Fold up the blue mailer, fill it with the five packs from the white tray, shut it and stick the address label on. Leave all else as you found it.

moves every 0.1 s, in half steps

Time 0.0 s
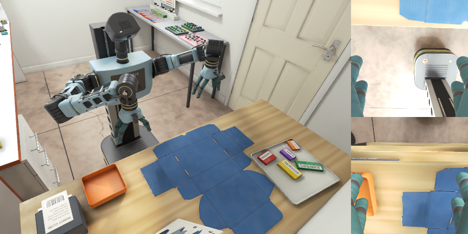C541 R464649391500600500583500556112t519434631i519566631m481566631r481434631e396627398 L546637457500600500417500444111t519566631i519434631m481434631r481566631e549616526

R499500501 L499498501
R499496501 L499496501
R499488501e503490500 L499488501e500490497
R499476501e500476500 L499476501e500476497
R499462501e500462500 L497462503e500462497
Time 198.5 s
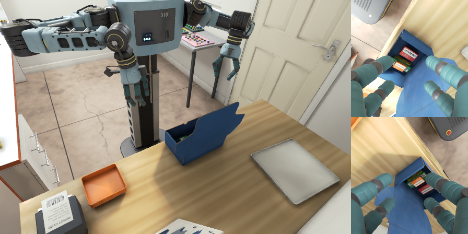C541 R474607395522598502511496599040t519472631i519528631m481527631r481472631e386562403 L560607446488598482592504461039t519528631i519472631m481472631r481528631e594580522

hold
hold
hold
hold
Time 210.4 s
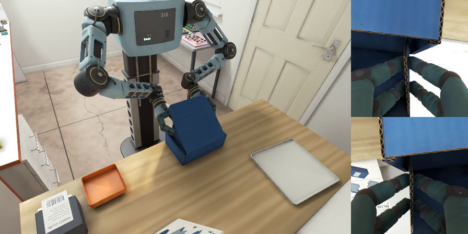C541 R507655400547541422587490548000t519496629i519508629m481508629r481496629e432594399 L551655428550540424581510558000t519503630i519490630m481492630r481505630e577611520

Lt500502500i500498500m500498500r500502500
Lt500504500i500495500m500495500r500504500
Lt500511500i500490500m500491500r500508500
Lt500513500i500491501r500510500
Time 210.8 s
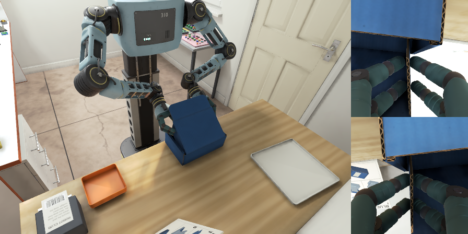C541 R507655400547541422587490548000t519496629i519508629m481508629r481496629e432594399 L551655428550541424581509558007t519509631i519485630m481488631r481510630e577611520

Rt500519489m500468476r500530478 Lt500512500i500496501m500495500r500509500
Lt500508500i500501501r500504501
hold
L499498502t500499500
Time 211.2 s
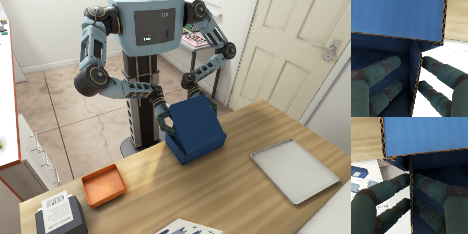C541 R507655400547541422587491548000t519496629i519508629m481508629r481496629e432594399 L551655428550541424581509558023t519521631i519482631m481483631r481518631e576611520

L490492515t500496500
L477484538
L477476555503506502500e514480529
L486474563507514507500e533456547
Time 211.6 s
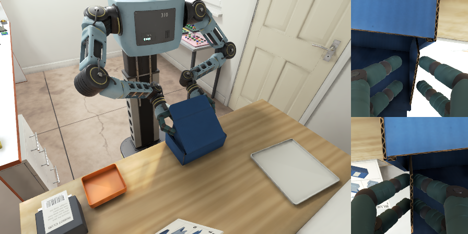C541 R507655400547541422587491548000t519496629i519508629m481508629r481496629e432594399 L548653432549541423581509557019t519518631i519483631m481483631r481517631e577611523

L512476564513528516500e560412572
L542480562520544528500i500501500r500498500
L562480552524548540500t500496501i500505500m500504501r500494500
L569478537526542551500
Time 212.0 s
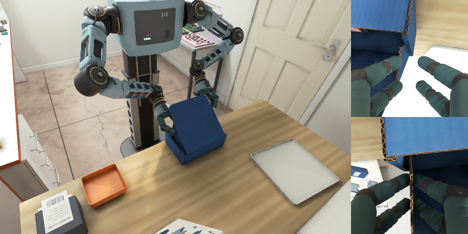C541 R507655400547541422587491548000t519496629i519508629m481508629r481496629e432594399 L551650441531552420589514544018t519517631i519483631m481483631r481517631e588592537

L566474516527526560500t500496500i500505500r500494500
L559470492527508567500t500497500i500502500m500503500r500499500
Ri500467476m500467475 L555466469528492570500t500491497i500511496m500512495r500488495
L550464454531480572500t500496499i500505498m500506498r500494498
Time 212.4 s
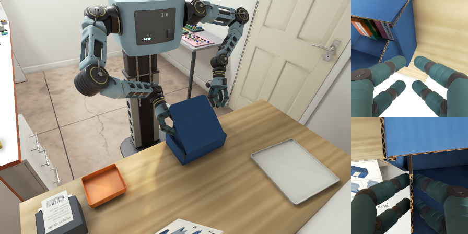C541 R507655400547541422587491548000t519496629i519508629m481508629r481496629e432594399 L563648443497572430583540538006t519512631i519489631m481489631r481510631e590574545

L546464447535476570500t500499500i500501500m500501500r500499500
L542466442539478567500t500497499i500504498m500505498r500495498
L534472432540488559500t500501501i500497502m500498501r500503501
L524480415535508548500r500503501
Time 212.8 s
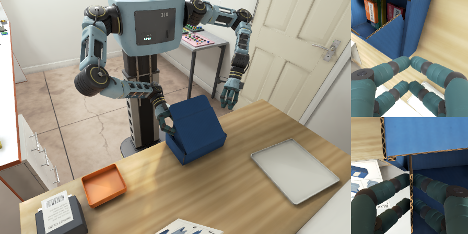C541 R507655400547541422587491548000t519496629i519508629m481508629r481496629e432594399 L571643434477581446558556558000t519508630i519493629m481492630r481506630e593575536

L510490396524530536500
L497500380511550527500
L478506379502554518500
L459510397497546512500e465536355
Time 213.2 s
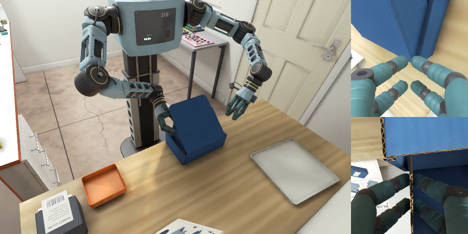C541 R507655400547541422587491548000t519496629i519508629m481508629r481496629e432594399 L572643418454580461559560554003t519510631i519490631m481490631r481510631e592584511

L440512421496532507500e465522392
Rm500467474r500529479 L427512443e472514428
L434510462
L455506481498502499500
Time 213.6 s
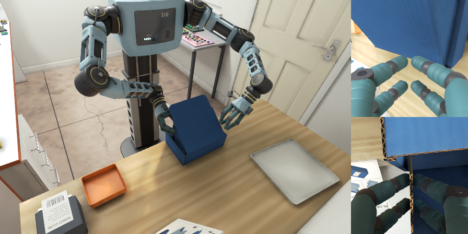C541 R507655400547541422587491548000t519496629i519508629m481508629r481496629e432594399 L561645404444577469565564541003t519510631i519490631m481490631r481510631e587587496

hold
hold
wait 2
Rt500511495i500480489m500479488r500517490
Rt500501499i500498499m500498499r500502499
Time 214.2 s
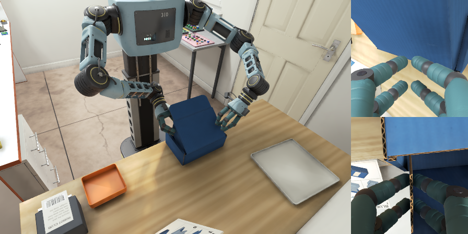C541 R507655400547541422587491548000t519495629i519508629m481509629r481496630e432594399 L558646403444577469565564541003t519510631i519490631m481490631r481510631e587588495

Rt500498500i500502500m500502500r500498500
Rt500496500i500504500m500504500r500496500
Rt500492500i500507500m500507500r500491500
Rt500490501i500508501m500509501r500489501
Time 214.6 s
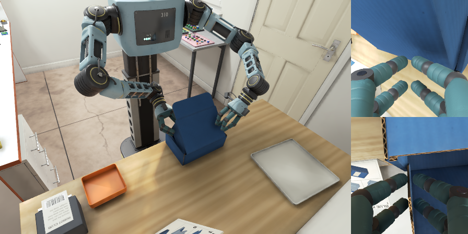C541 R507655400547541422587491548008t519489630i519513630m481514629r481490630e432594399 L558646403444577469565564541003t519510631i519490631m481490631r481510631e587588495

Rt500490501i500505501m500506501r500491501
Rt500495501i500502501m500501501r500495501
Rt500499501m500499501
hold
R492494512
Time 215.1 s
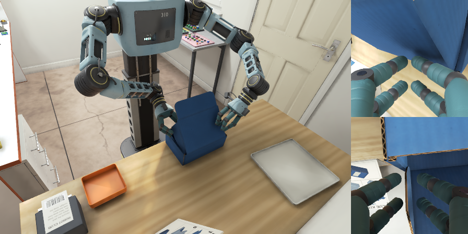C541 R507655400547541422587491548018t519483631i519517631m481517631r481483631e432594399 L558646403444577469565564541003t519510631i519490631m481490631r481510631e587588496

R481486531501500498500
R474480545507500490500
R474476545519498476500
R481476538531496461500e450490492
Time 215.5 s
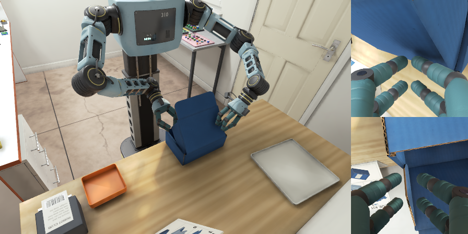C541 R503652407551542425586481548018t519483631i519517631m481517631r481483631e430595399 L558646403444577469565564541003t519510631i519490631m481490631r481510631e587588496

R486478527545496448500e432482490
R493480522554496442500e421476492
R494480520559496441500e413474496
R495478518565496443500e410470501
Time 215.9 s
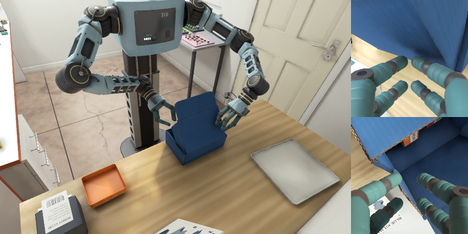C541 R502649411566544439573442537017t519483631i519517631m481517631r481483631e418592398 L558646403444577469565564541003t519510631i519490631m481490631r481510631e587588495

R497478519568494447500e411470507
R497478519570494451500e413468511
R500478522570492453500e418470514
R505474528566488460500e434474516
